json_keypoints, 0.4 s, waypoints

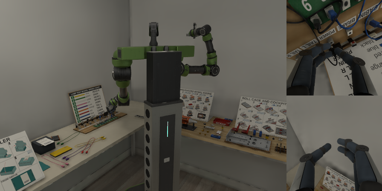R 298 -550 821, 86 -50 -13, -49 -87 8, 15, tips 0 -16 145, 12 16 147, -12 15 147. L 712 141 68, 36 32 -88, -5 94 33, 5, tips 0 9 145, 12 -17 146, -12 -10 145. Base. Camera -1333 750 804, 87 -43 -26, -44 -90 -1
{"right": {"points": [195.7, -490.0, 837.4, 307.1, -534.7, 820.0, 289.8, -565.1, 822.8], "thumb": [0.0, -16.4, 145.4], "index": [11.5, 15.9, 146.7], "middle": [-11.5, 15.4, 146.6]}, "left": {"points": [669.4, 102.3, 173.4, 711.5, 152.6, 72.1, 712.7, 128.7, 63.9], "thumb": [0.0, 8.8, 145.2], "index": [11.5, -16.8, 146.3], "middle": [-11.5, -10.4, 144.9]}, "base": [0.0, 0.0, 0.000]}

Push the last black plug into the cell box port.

{"right": {"points": [195.9, -490.3, 837.3, 307.2, -535.0, 819.8, 290.0, -565.3, 822.6]}, "left": {"points": [667.2, 103.6, 168.8, 709.1, 151.8, 66.6, 710.1, 132.9, 60.1], "thumb": [0.0, -2.7, 140.6], "middle": [-11.5, 10.3, 134.5]}, "base": [0.0, 0.1, 0.000]}
